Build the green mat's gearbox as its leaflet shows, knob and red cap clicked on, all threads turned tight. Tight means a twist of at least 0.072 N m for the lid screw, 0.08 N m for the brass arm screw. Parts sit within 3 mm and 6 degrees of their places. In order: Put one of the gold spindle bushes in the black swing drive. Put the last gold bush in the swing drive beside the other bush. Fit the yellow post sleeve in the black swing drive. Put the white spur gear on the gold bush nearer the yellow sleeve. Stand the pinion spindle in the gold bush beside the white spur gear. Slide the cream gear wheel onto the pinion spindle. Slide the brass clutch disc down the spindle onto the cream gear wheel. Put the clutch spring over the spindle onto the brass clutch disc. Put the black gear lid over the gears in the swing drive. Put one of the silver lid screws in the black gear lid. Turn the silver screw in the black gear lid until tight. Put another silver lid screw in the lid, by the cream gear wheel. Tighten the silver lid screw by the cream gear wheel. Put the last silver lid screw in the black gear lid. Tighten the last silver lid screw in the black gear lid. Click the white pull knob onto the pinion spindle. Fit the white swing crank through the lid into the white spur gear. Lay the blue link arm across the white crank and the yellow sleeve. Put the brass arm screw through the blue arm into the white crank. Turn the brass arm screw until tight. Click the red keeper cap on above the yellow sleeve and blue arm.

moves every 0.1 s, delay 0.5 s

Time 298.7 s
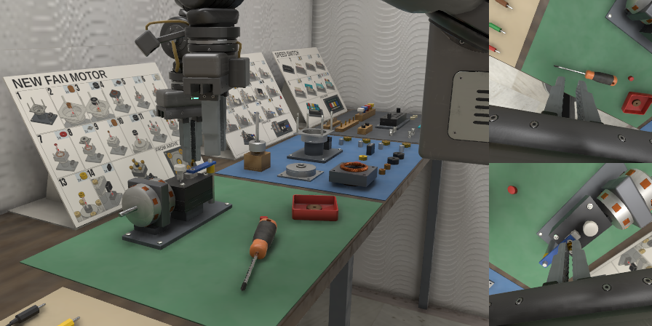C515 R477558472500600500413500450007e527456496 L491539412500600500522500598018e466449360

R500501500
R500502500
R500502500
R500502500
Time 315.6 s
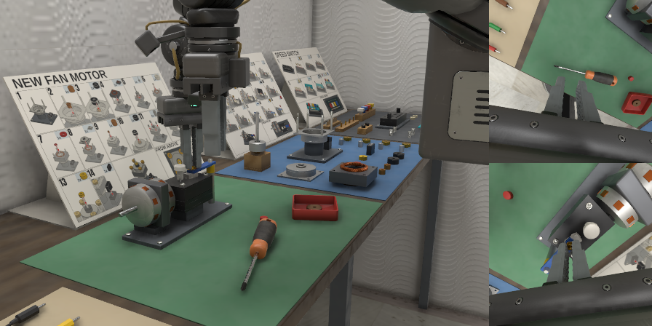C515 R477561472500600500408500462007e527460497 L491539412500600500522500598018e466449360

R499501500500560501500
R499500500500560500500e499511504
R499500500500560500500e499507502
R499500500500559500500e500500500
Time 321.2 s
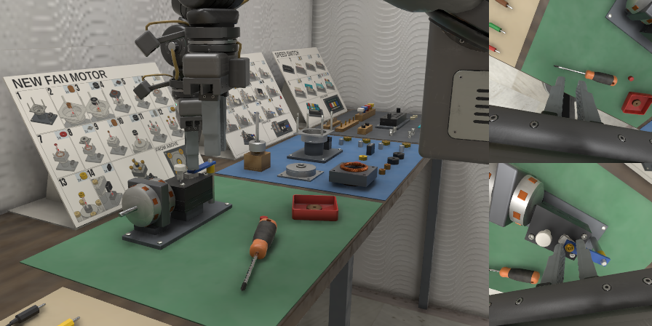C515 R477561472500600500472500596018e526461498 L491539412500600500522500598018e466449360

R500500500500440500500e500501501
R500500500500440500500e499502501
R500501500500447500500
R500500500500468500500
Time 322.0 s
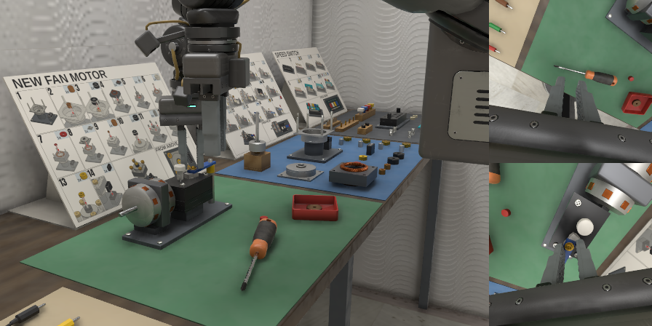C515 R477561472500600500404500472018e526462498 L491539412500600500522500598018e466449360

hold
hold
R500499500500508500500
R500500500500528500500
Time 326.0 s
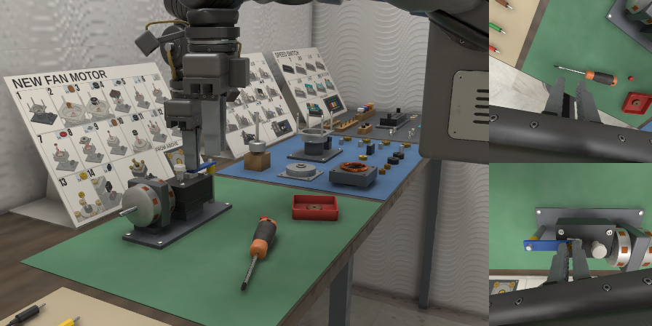C515 R477561472500600500471500404007e525474504 L491539412500600500522500598018e466449360

R500499500500482501500
R500499500500460500500e501488496
R500499500500445500500
R500499499500440500500
R500499500500439500500e501484492
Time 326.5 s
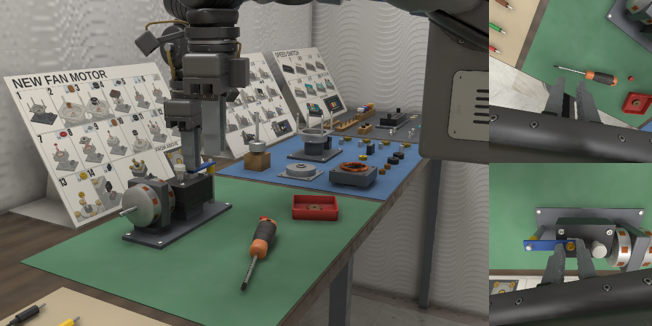C515 R477561472500600500471500404017e525474504 L491539412500600500522500598018e466449360

R500499500500438500500
R500500500500438500500
R501500500500438500500
R501500500500439500500
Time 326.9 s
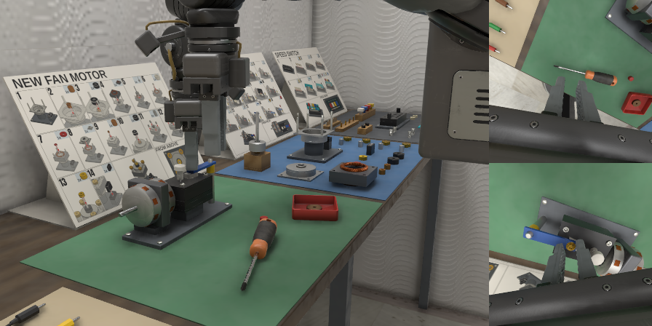C515 R477561472500600500513500401017e526470503 L491539412500600500522500598018e466449360

R500499500500439500500e501493496
R500499500500439501500e500497498
R500499501500438501500e500500501
R500500501500438500500e501499501
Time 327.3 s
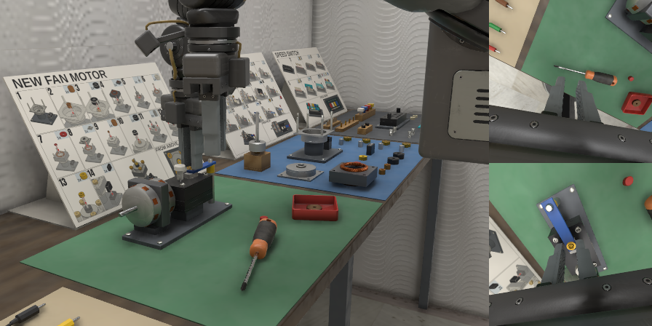C515 R477561472500600500580500440017e526465500 L491539412500600500522500598018e466449360

R500500500500438500500e500500500
R500500500500438500500e500501500
R500500500500439500500e500500500
R500500500500439500500e501498500
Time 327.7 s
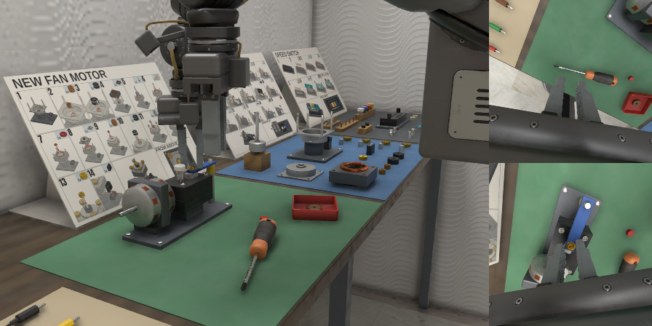C515 R477561471500600500599500515017e526462498 L491539412500600500522500598018e466449360

R500500500500438500500e500500500
R501500500500438500500e500500500
R501500500500439500500e500500500
R500500500500439500500e500500500
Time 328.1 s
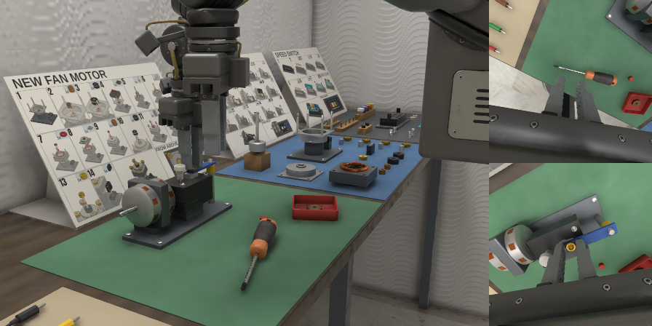C515 R477561472500600500557500582017e526462498 L491539412500600500522500598018e466449360

R500500499500439500500e500502501
R500500499500439500500
R500500500500438500500e500500500
R500499501500438500500e500500501
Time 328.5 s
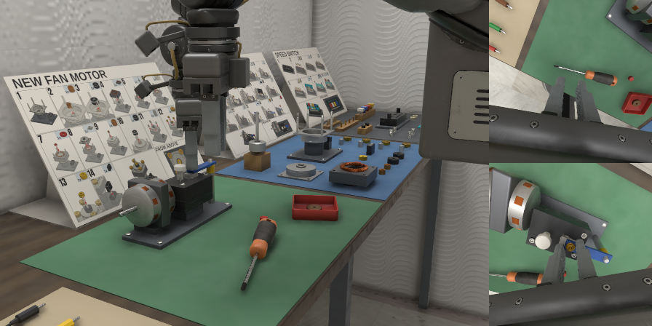C515 R477561472500600500481500598017e526462498 L491539412500600500522500598018e466449360

R500500500500439500500e500502503
R500500501500438500500e500499500
R500500500500440500500
R501500500500456500500
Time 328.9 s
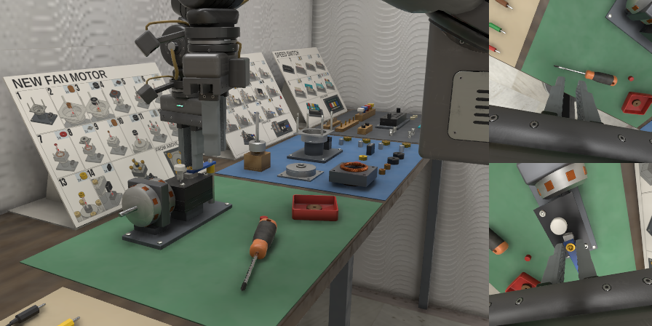C515 R477561472500600500417500555017e526462498 L491539412500600500522500598018e466449360

R501500499500478500500
hold
R499499500500500500495
hold
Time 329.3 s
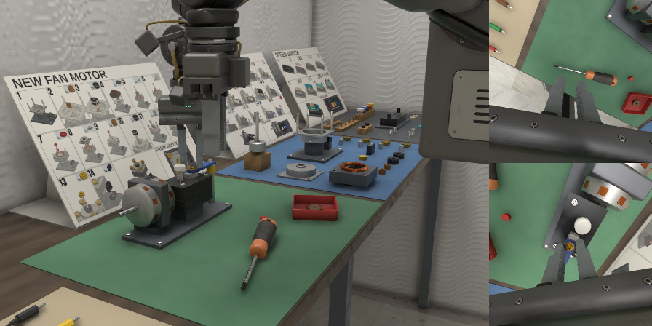C515 R477561472500600500402500479017e526462498 L491539412500600500522500598018e466449360

R500499500500500500500
R501500500
hold
R500501500
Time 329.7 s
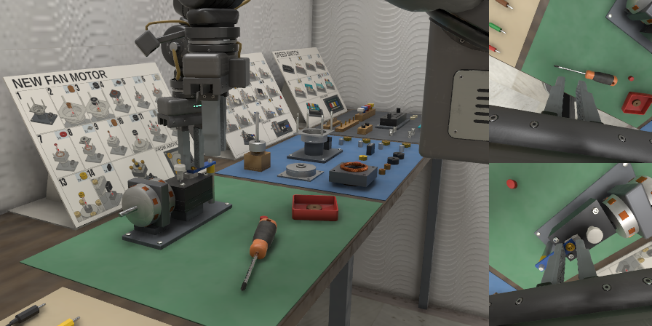C515 R477561471500600500418500442017e526460497 L491539412500600500522500598018e466449360

R500502500500500500488
R500502500
R500502500
R499504501
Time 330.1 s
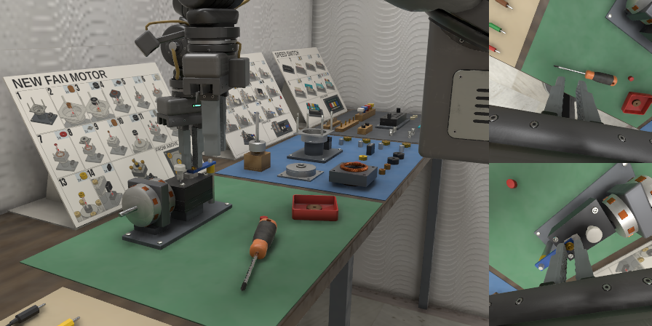C515 R477561472500600500418500443012e526460497 L491539412500600500522500598018e466449360

R499506502
R498507502
hold
hold
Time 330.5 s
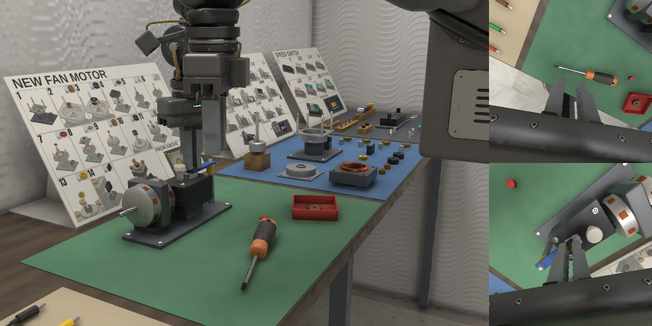C515 R477561472500600500418500443007e526460497 L491539412500600500522500598018e466449360

hold
R498507502500511500500
R499507502500524500500
R498507502500540500500
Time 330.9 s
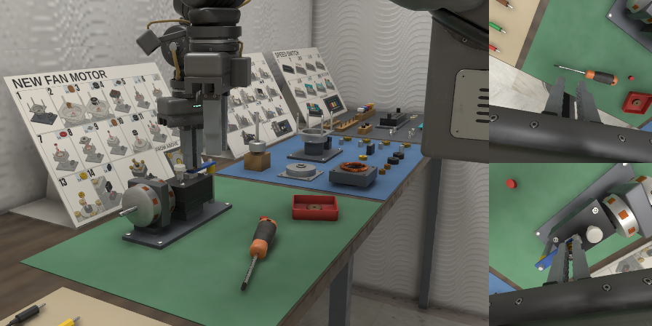C515 R477561472500600500418500443007e526460497 L491539412500600500522500598018e466449360

R498507502500549500500
R498507502500556500500
R498507502500558500500
R498507501501558500500
R498507501500558500500
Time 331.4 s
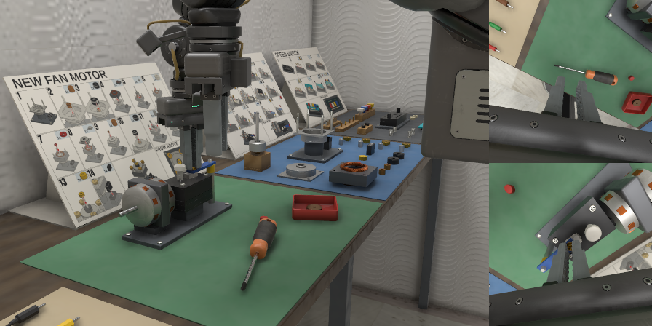C515 R477561472500600500411500454007e526461497 L491539412500600500522500598018e466449360

R498507502500558500500
R498507502500558501500
R498507502501558500500e499510502
R498507502501558500500e500506502
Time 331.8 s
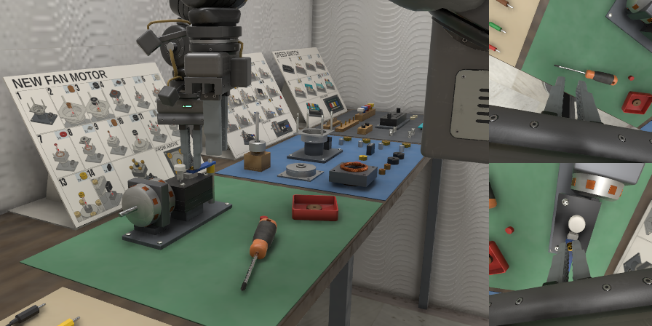C515 R477561472500600500402500519007e526466500 L491539412500600500522500598018e466449360

R498507502500557500500e499503499
R498507502500558500500e499506501
R498506502500558500500e499504500
R498506502501558500500e499504499
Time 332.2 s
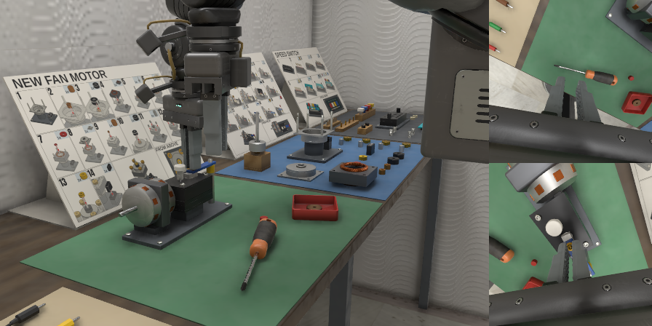C515 R477561472500600499440501580007e525471503 L491539412500600500522500598018e466449360

R498506502501558500500e499504499
R498506502501557500500e500500499
R498506502500553500500e500503501
R498506502500549500500e500502501
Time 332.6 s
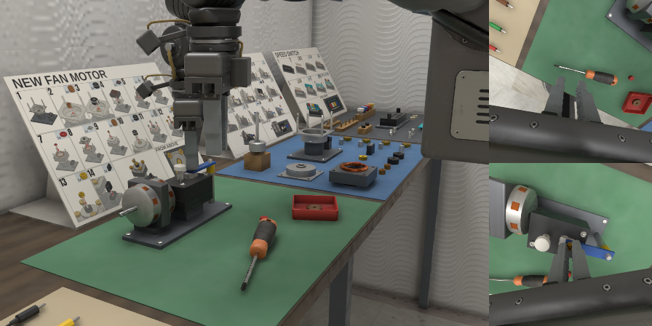C515 R477561472500600500510500599007e525472503 L491539412500600500522500598018e466449360

R498506502501546500500e500503501
R498506502501544500500e500505502
R499506501501535500500e500503501
R499506501500524500500e500501500
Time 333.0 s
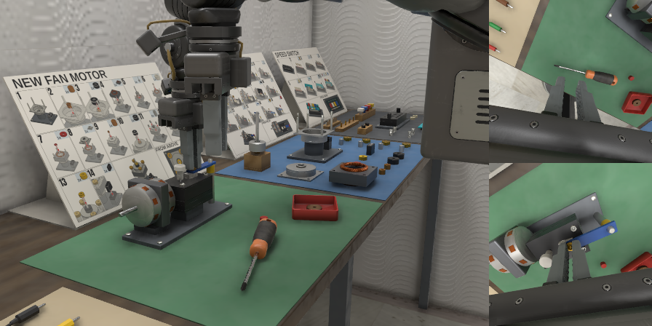C515 R477561472500600500574500567007e525472503 L491539412500600500522500598018e466449360

R498506501500517500500e500499499
R498506501500515500500
R498506501501515500500
R498506501500515500500
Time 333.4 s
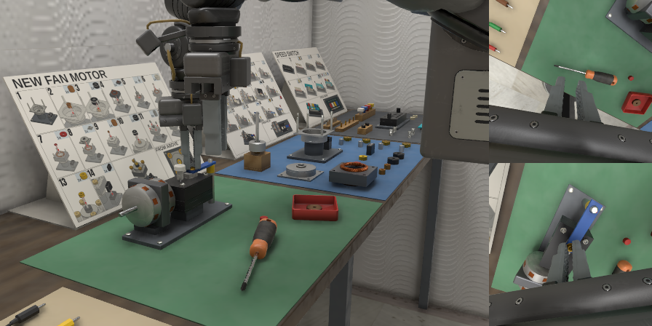C515 R477562472500600500599500513008e525472503 L491539412500600500522500598018e466449360

R498506501500515500500
R498506501500515501500
R498506501500515501500e500500500
R498506501500516500500e500498499
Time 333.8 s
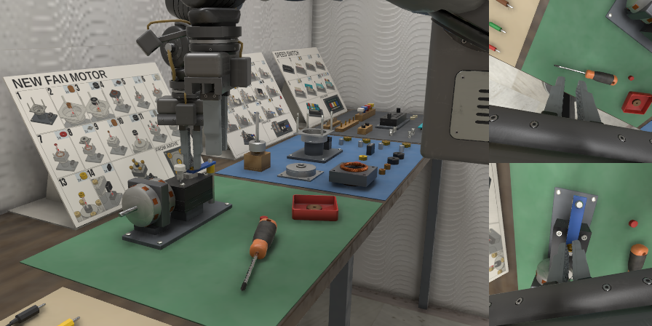C515 R477562472500600500599500486007e525472503 L491539412500600500522500598018e466449360

R498505501500515500500
R498501501500495500500e500504502
R498501501e500504502
Re500502501
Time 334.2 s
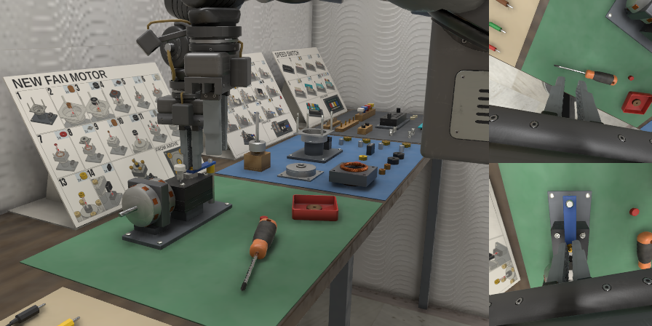C515 R477562472500600500595500468007e525473503 L491539412500600500522500598018e466449360

hold
hold
R500500500500500500500
hold
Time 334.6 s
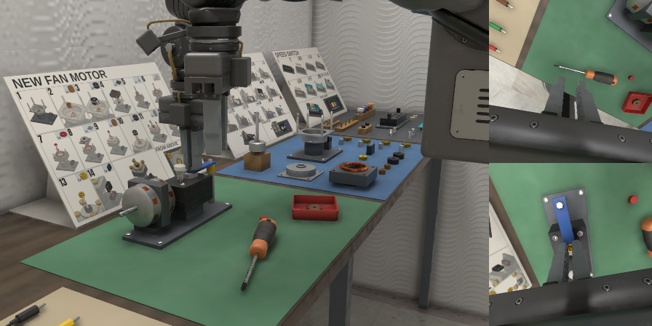C515 R477562472500600500590499456007e525472503 L491539412500600500522500598018e466449360

hold
hold
hold
hold
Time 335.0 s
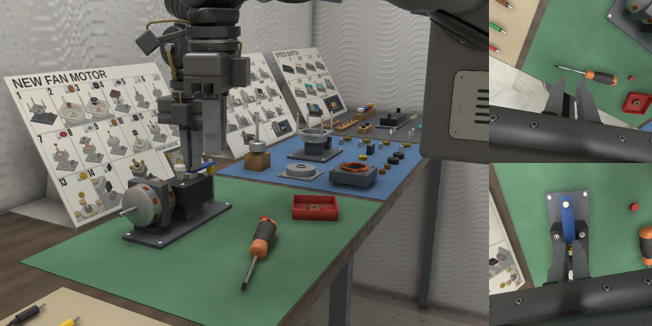C515 R477562472501600499593499463007e525473504 L491539412500600500522500598018e466449360

R500500500
hold
R500500500500500500513
hold
hold
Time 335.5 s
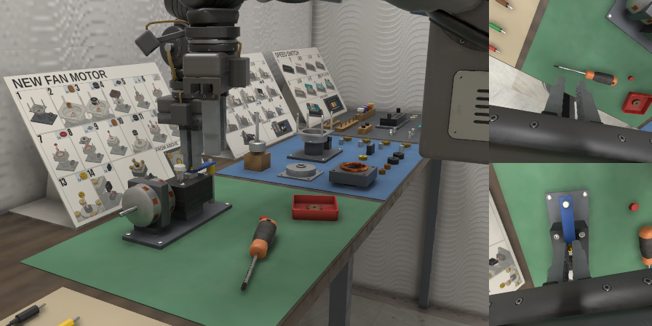C515 R477562472501600499593499463007e525473504 L491539412500600500522500598018e466449360

hold
hold
R500499500
R499499500500500501500
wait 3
R502489500e502488499
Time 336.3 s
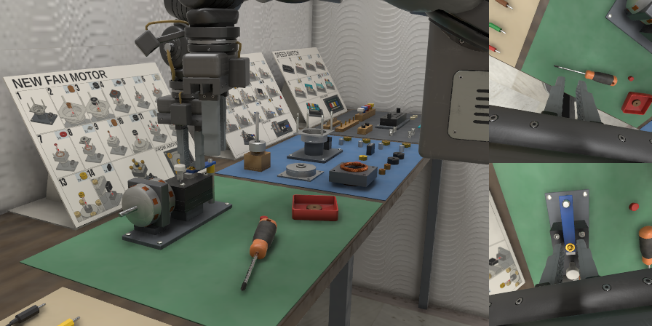C515 R477562472501600499593499463020e525473504 L491539412500600500522500598018e466449360

R506482499500499500504e505477500
R520490495501495500500
R537510490500491500500
R549525486500488500500
R553532486500487500500
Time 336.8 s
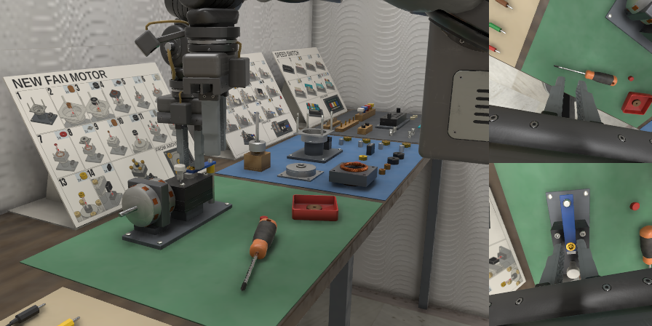C515 R477561472500600499593500463020e525472504 L491539412500600500522500598018e466449360

R553533486500487500500
R550531486500487499500
R539523489500490499500e499513503
R526516492500493499500
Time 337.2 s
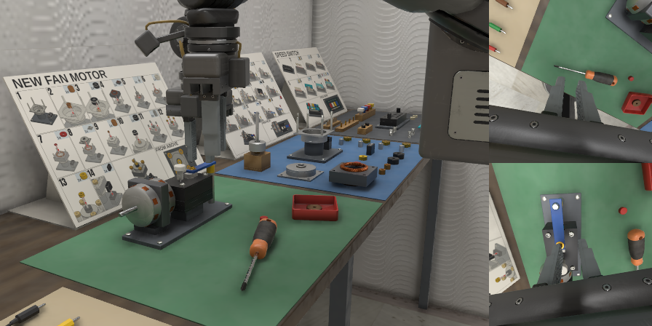C515 R483559470500600500595500468024e528467506 L491539412500600500522500598018e466449360

R513508496500497500500
hold
hold
hold
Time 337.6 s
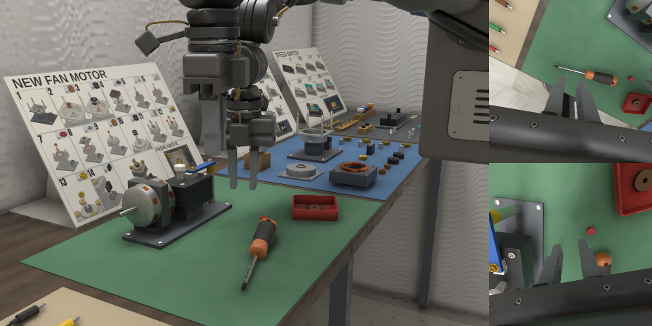C515 R503571465499600500599501484024e529474512 L491539412500600500522500598018e466449360

R501512501
R501523501
R501527501
R499520500
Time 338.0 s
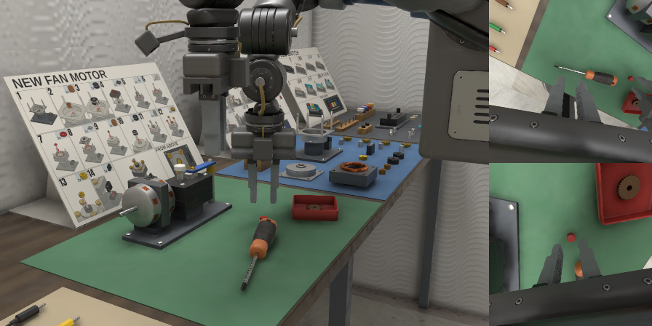C515 R510575462500600500600500490024e528476512 L491539412500600500522500598018e466449360

R499512500
hold
hold
hold
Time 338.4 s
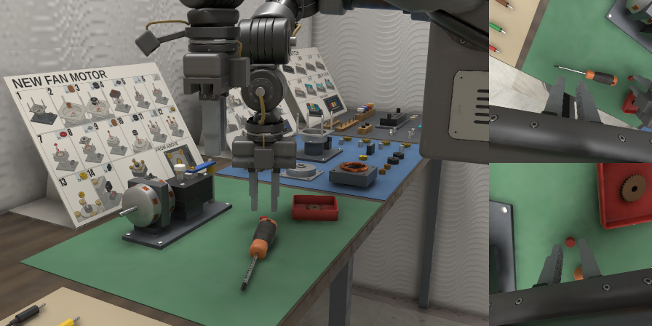C515 R510580463500600500600500490024e528480512 L491539412500600500522500598018e466449360

R500499500500500500476
hold
hold
hold
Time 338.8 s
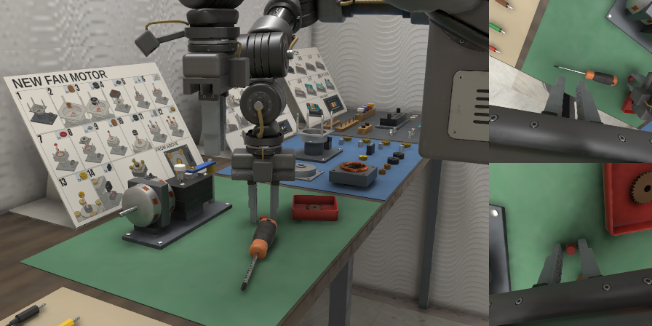C515 R510584462500600500600500490024e527484512 L491539412500600500522500598018e466449360

hold
hold
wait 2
R494486506500503500500
R486472512500507500500
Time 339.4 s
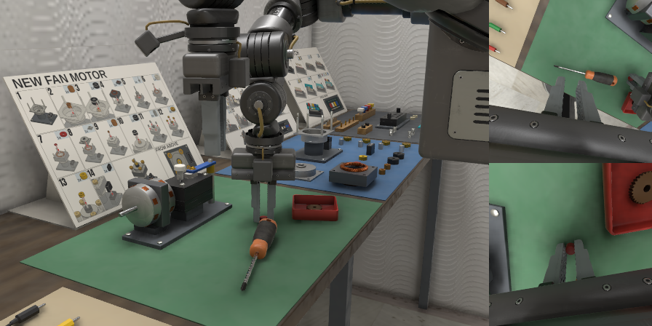C515 R510584462500600500600500490013e527484512 L491539412500600500522500598018e466449360

R475461522500512500500
R469460528500515500500e510469512
R463458533500518500500
R462458532500519500500
R463460531500519500500
R465465530500517500500
R475482522500512500500
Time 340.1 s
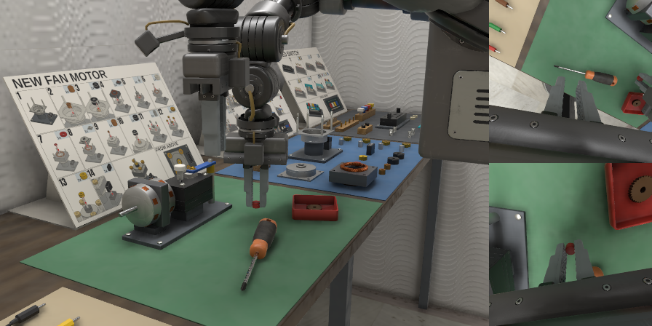C515 R505576466500600500598500483013e529478514 L491539412500600500522500598018e466449360

R486501513500507500500
R495510505
hold
hold
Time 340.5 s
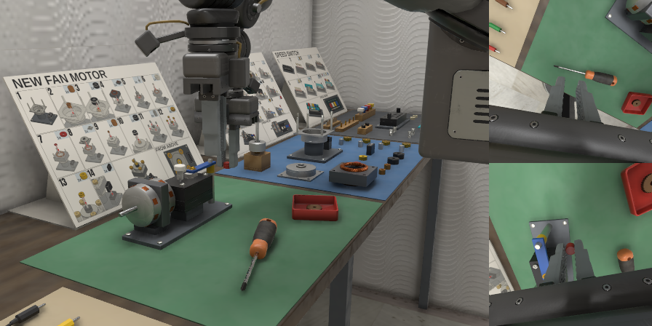C515 R491560479500600500592500460013e532468517 L491539412500600500522500598018e466449360

R501500499
hold
hold
hold
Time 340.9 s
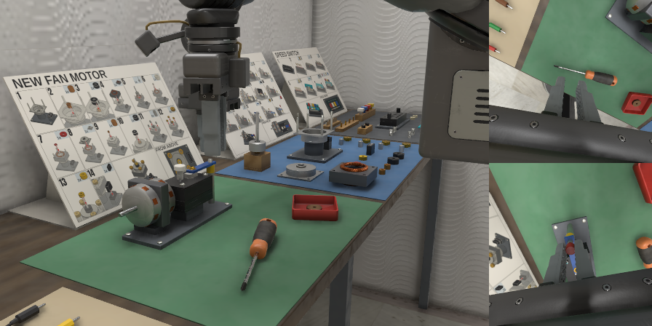C515 R484557485501600500586499449013e532467517 L491539412500600500522500598018e466449360

R500502500
R501503500
R501504500
R501504500
